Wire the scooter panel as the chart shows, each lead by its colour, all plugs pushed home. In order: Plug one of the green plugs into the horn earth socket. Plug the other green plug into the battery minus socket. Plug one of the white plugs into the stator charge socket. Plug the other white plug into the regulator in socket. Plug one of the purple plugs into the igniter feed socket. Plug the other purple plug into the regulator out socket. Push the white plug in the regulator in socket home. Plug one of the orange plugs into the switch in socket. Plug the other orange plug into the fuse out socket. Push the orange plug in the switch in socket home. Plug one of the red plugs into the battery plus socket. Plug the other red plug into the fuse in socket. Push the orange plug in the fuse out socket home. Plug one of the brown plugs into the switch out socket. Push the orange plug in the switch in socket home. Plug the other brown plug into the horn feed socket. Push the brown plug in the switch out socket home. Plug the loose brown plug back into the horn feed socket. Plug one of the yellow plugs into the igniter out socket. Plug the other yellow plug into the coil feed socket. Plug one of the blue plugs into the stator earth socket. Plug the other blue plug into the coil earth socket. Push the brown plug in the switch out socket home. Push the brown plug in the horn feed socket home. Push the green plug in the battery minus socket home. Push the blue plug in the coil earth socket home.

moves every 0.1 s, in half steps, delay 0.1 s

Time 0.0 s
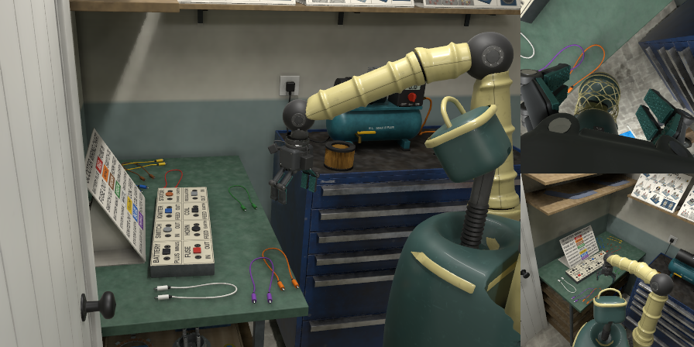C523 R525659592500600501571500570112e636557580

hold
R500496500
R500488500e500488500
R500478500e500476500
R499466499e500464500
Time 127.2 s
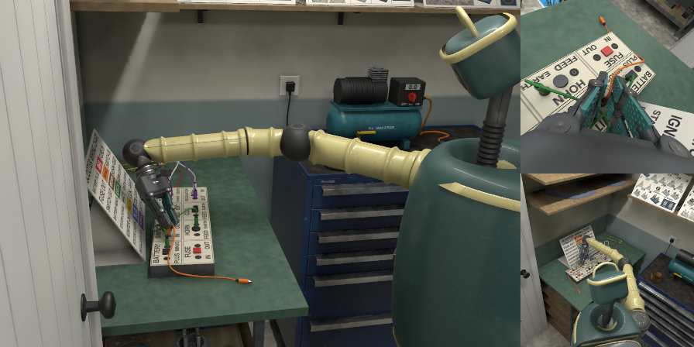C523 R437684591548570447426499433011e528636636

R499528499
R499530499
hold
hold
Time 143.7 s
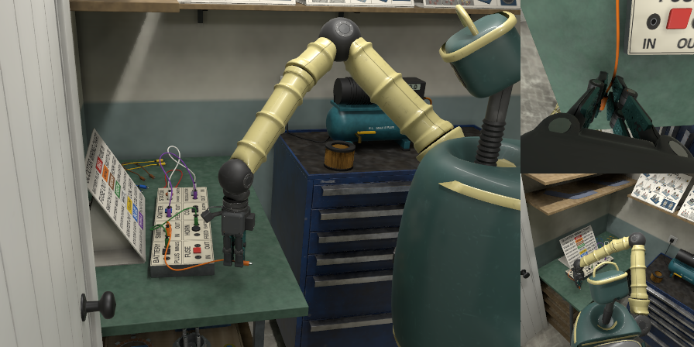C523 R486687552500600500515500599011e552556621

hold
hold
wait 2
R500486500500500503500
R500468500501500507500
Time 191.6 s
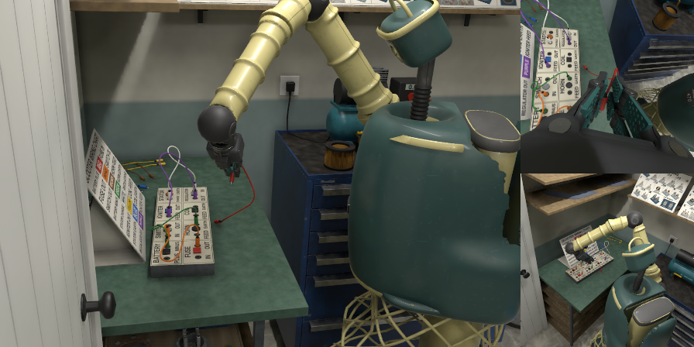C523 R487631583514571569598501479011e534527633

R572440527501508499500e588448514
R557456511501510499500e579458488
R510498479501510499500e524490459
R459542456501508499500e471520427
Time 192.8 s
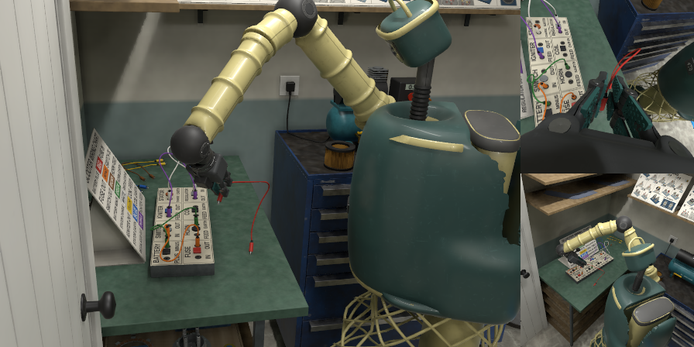C523 R473647567527570566593500462011e514547614

R425566490499506501500e442572482
R419568502500506500500e448570482
R421572506500506500500e449572483
R424578509500506503500e452574486
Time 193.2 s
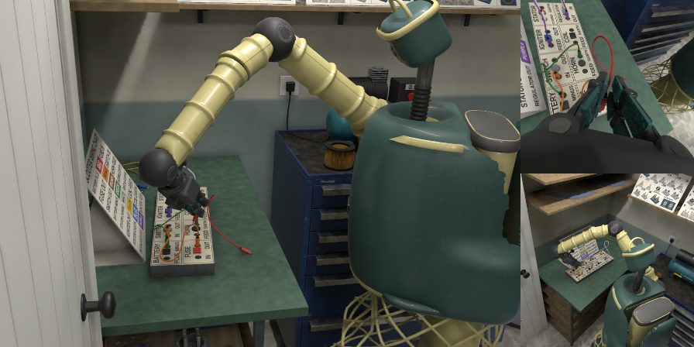C523 R457661565531570564591499458011e502563610

R436580510500506503500e458572489
R453576507500504503500e465564490
R470560504500502503500
R486538503
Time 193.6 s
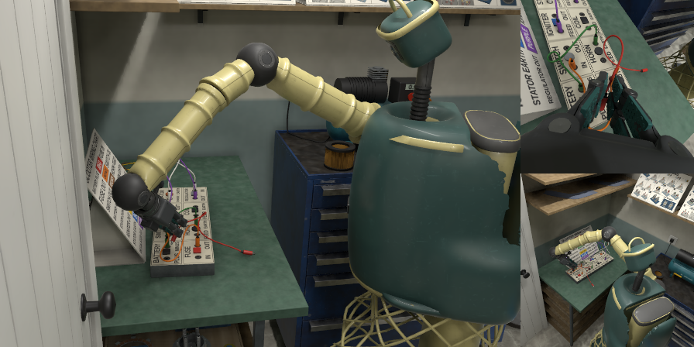C523 R444677567533570563589500454011e494576607

R496520501499500501500
R499510501
R497506500
R497504500
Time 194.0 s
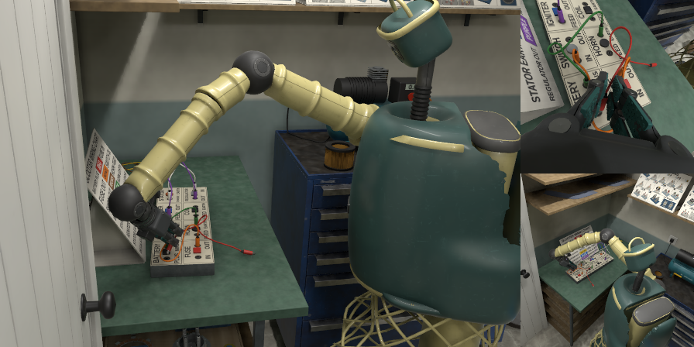C523 R443681567533571563589500454011e494578607

hold
hold
hold
hold
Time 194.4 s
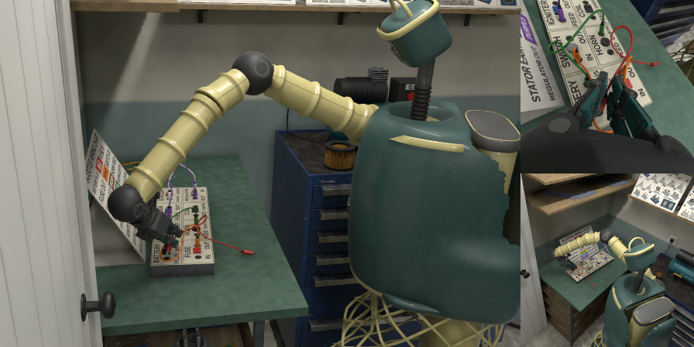C523 R443682567533571563589500454011e494578607

R501510501
R501518504
R501518501
R499512499
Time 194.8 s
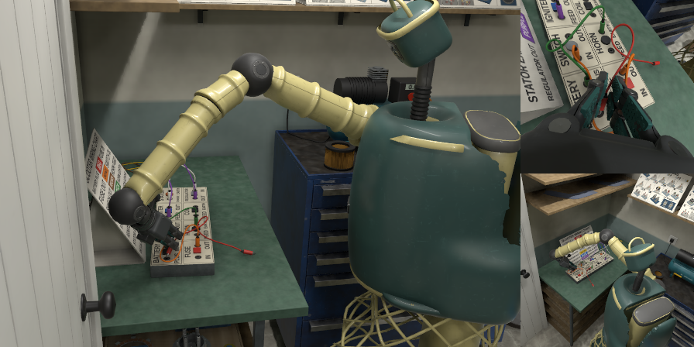C523 R443684568533571563589500454011e493580606

R499508496
R499506496
R496504490e496510499
R494502486e494512497
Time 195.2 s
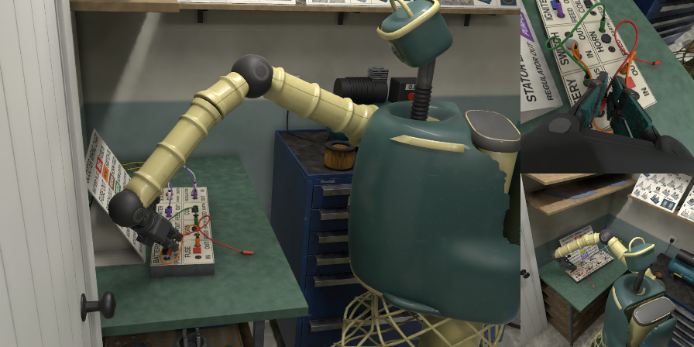C523 R443685567533570563589500454011e493581606

R491500483
R491500483
R491502483
R491504483
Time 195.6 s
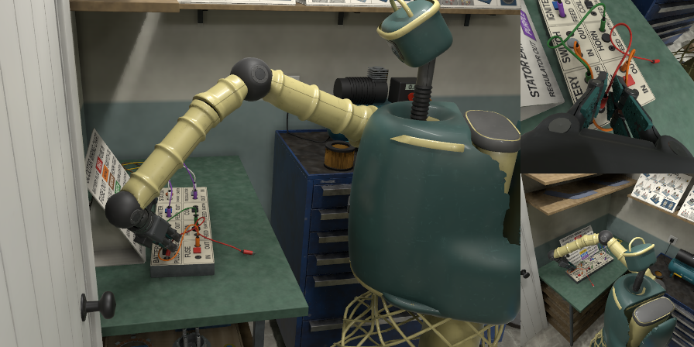C523 R441684565533570563589500453011e492582604

R493504484
R494506489499500501490
R497508494
R499512496
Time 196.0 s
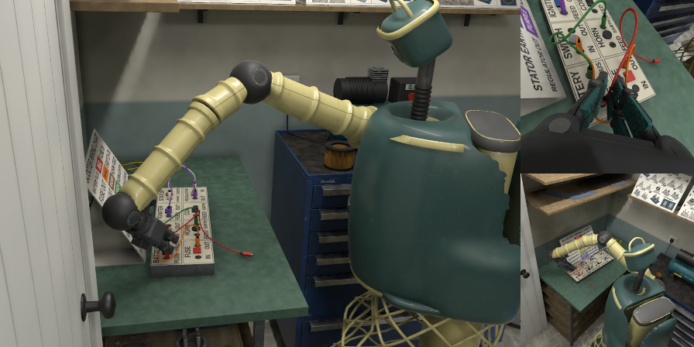C523 R441684563533570563588500453011e492584602

R497516497
R499516499
R499512499
hold
hold
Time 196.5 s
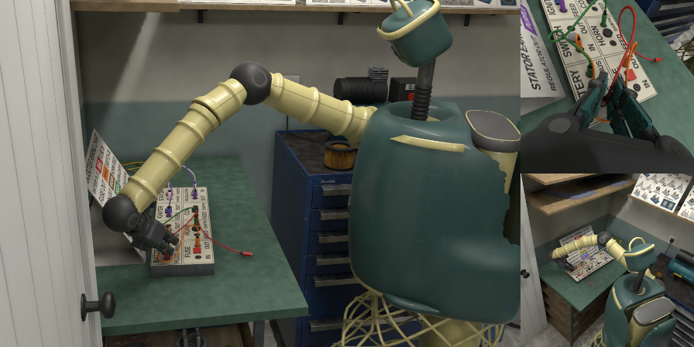C523 R441686563533570563588500453011e492584602

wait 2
R500506500
R500502500497500500515
hold
R500502500499500501500
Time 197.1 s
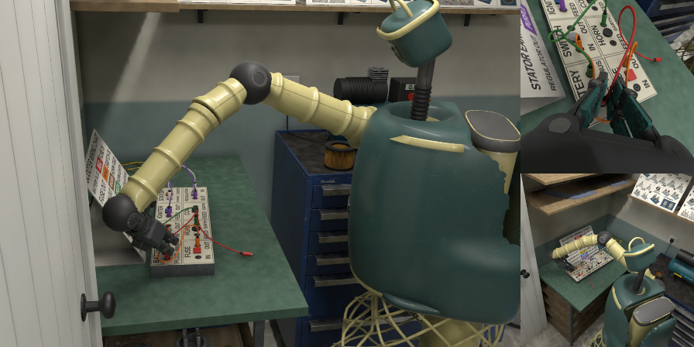C523 R440686563533570563588500453022e492584603

hold
R500496497
R494486489496500501500e500498503
R489472477493500504500e503492506
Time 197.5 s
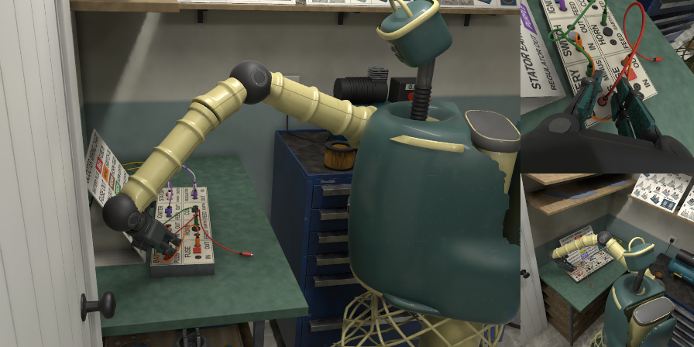C523 R440685562533571562589500453026e492583603

R482458468483500509500
R479448459475500514500
R477442455469500517500
R481444456468498516500e513456538
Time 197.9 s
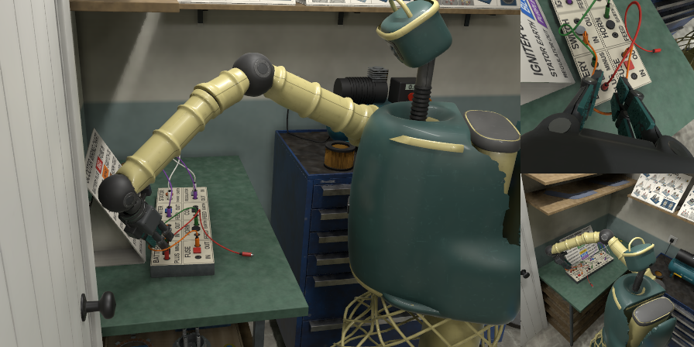C523 R436674555526583549589500453025e495576606

R501448473475480511500e519446547
R525458494480460509500e527432552
R550470515483448506500e534426571
R562484531482442504500e534430590
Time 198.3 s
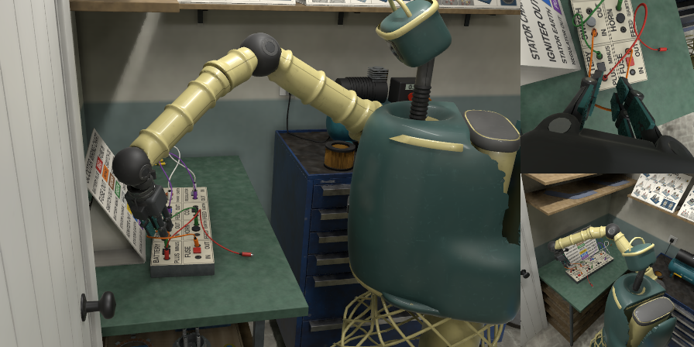C523 R440667555510591541597500476025e500563618

R567494544482438501500e531438605
R567498552482438499500e529450613
R568500554483438497500e524466617
R567502552484440496500e522480617
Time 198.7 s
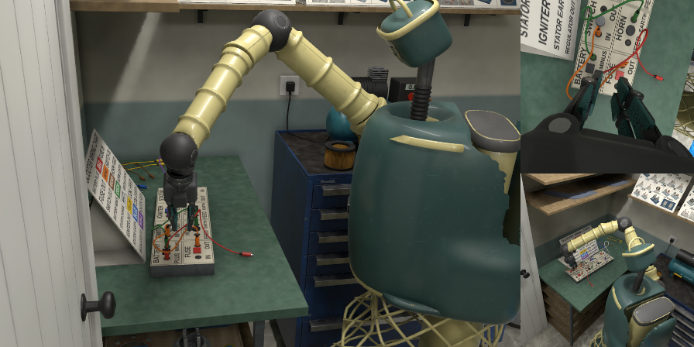C523 R454666564493595530598501522026e506552640

R565502551484440493500e519490617
R564502549486440492500e516502617
R564504546487440490500e515514616
R564508546489440489500e513524612
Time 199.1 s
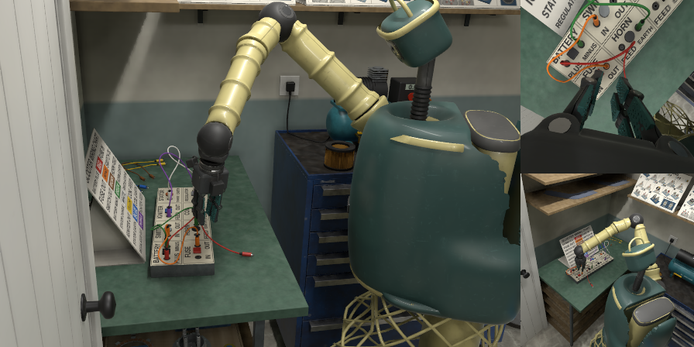C523 R468667575487598515578501563026e510552665

R561518544490440487500e507536603
R560532539490440487500e497548593
R551552531491440486500e486560576
R541564524494442486500e475568557
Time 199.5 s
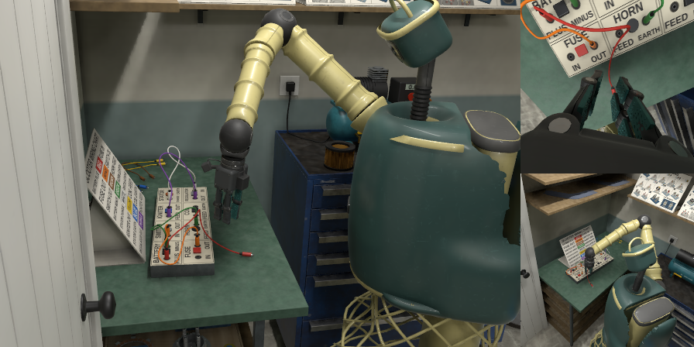C523 R481673583491600503543501590026e511561685

R528568514497448486500e469570537
R518562507499456487500e469562520
R508544503499472493500e477542509
R504524501500488497500
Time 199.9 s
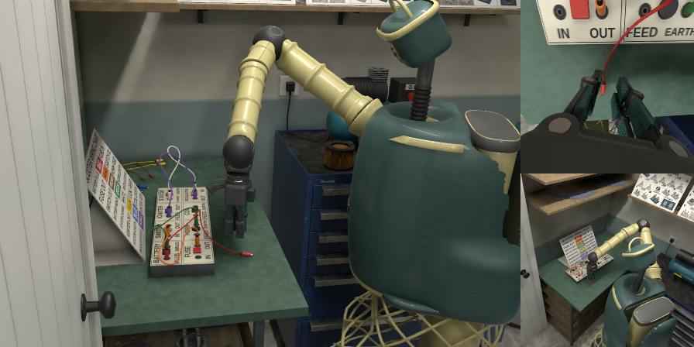C523 R485686586499600500512500599026e505573691

R504512501
R503508500500498500500
hold
R500502500
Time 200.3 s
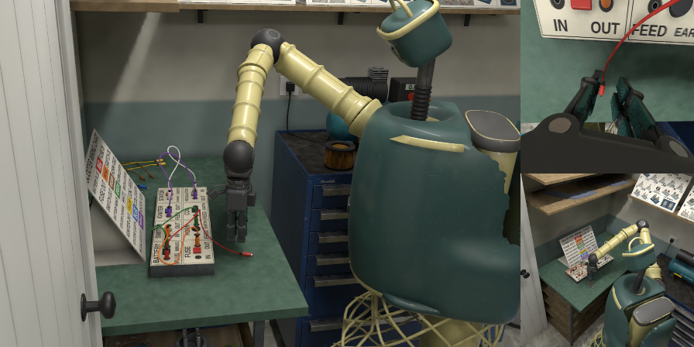C523 R486688586500600500509500600026e504574691

hold
hold
R500500500
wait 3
R501510496500496500500
R503522494500490500500
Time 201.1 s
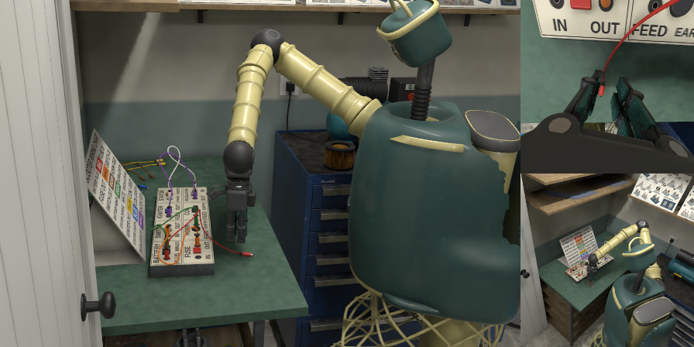C523 R486688586500600500509500600026e503575690

R503536492500484500500e482526490
R503542492500482500500e477532489
R501542496500488500500e480526489
R501536499e486518492
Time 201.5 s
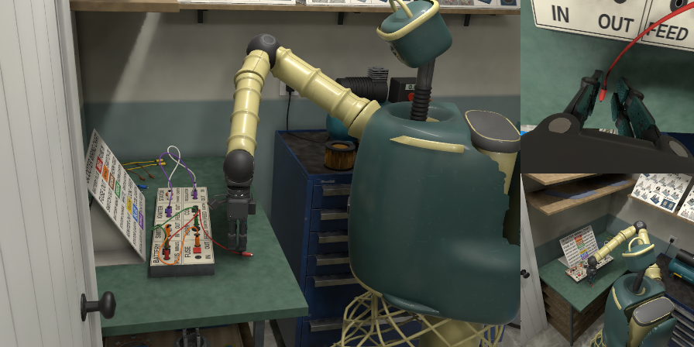C523 R486696584500600500498500600026e499580688

R501524499e491514494
R500514500
R500506500
hold
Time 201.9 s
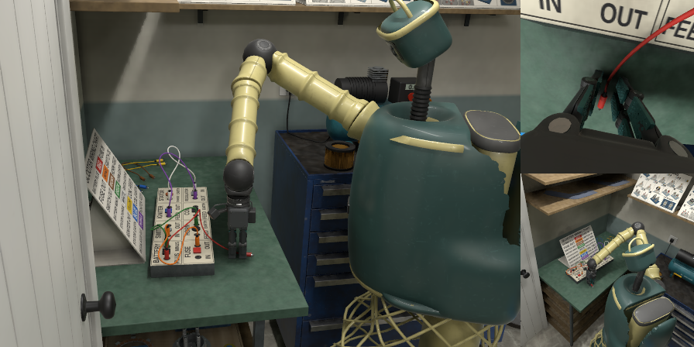C523 R486701584500600500497500600026e498582687

hold
R500500500500500500482
hold
hold
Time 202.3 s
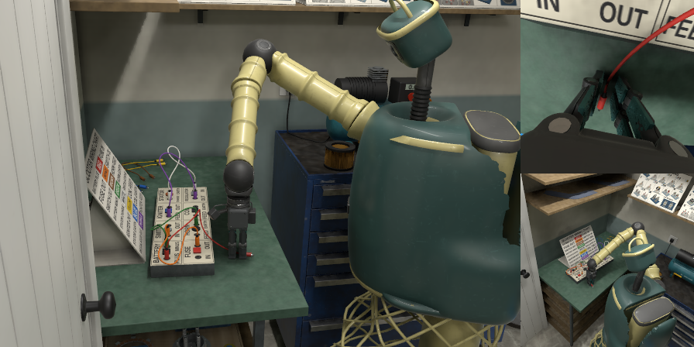C523 R486701584500600500497500600011e498582687

hold
R500496497
R501484499500500500497
R500470500500498500497
